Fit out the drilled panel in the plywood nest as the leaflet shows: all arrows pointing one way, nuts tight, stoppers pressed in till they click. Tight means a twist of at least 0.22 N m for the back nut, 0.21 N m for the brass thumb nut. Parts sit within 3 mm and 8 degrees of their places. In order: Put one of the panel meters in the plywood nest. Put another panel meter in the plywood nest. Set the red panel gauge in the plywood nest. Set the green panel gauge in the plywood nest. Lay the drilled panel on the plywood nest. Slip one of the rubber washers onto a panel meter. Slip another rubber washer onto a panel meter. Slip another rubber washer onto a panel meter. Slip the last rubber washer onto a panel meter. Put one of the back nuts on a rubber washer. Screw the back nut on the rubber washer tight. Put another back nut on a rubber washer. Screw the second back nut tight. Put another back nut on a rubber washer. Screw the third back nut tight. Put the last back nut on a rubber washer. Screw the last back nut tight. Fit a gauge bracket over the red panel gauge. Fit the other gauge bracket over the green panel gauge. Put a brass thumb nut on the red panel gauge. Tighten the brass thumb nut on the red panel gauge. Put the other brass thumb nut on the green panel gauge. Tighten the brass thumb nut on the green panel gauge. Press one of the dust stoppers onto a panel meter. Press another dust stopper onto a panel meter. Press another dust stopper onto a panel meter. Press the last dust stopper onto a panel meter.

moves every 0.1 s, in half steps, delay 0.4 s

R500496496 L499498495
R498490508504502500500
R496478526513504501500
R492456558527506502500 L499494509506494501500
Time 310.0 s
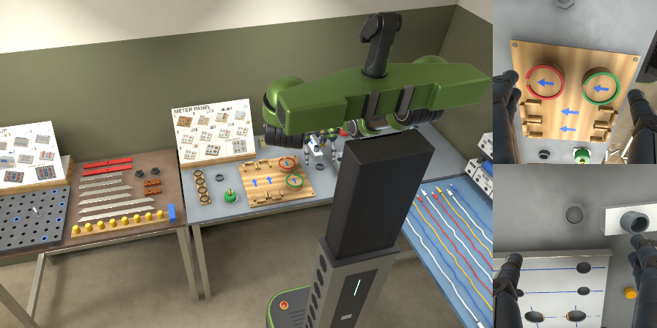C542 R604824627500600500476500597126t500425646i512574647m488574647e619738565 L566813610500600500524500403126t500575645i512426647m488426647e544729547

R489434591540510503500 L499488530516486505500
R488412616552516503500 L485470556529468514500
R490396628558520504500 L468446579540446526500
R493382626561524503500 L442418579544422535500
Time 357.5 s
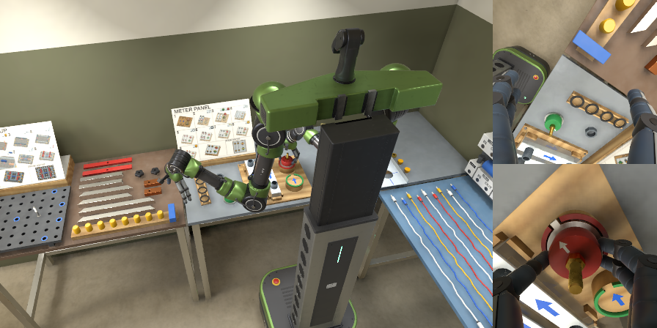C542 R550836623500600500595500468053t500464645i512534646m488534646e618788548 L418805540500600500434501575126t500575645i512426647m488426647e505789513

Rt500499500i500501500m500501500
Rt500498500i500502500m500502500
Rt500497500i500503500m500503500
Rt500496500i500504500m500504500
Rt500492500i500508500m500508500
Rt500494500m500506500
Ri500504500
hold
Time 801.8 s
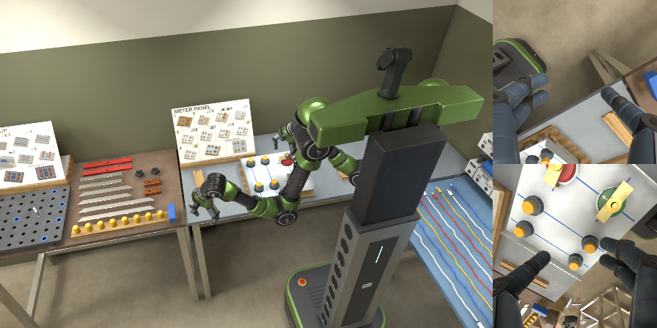C542 R540795593485599508576517437059t500461645i512538647m488538646e626795552 L452805501500600500412500547064t500541645i512460646m488460646e535802505

hold
hold
hold
hold
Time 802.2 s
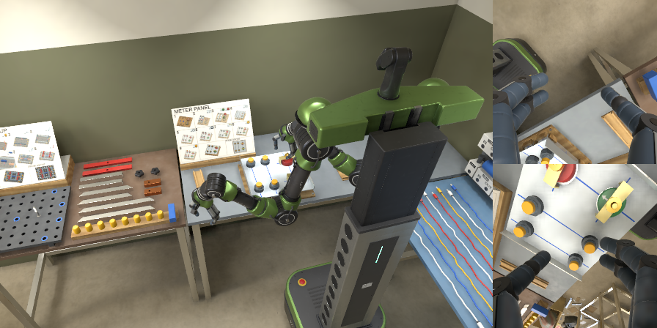C542 R540795593485599508576517437059t500461645i512538647m488538646e626795552 L452805501500600500412500547064t500541645i512460646m488460646e535802505

hold
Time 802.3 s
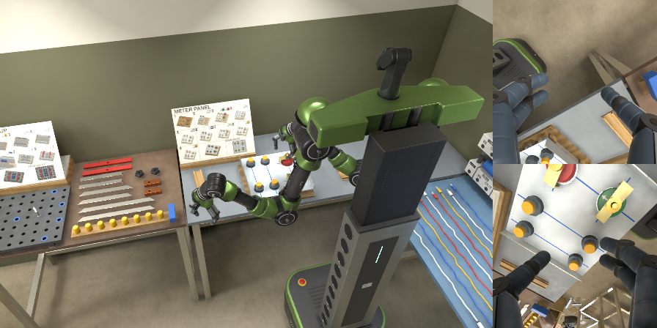C542 R540795593485599508576517437059t500461645i512538647m488538646e626795552 L452805501500600500412500547064t500541645i512460646m488460646e535802505

hold
hold
hold
hold
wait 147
done
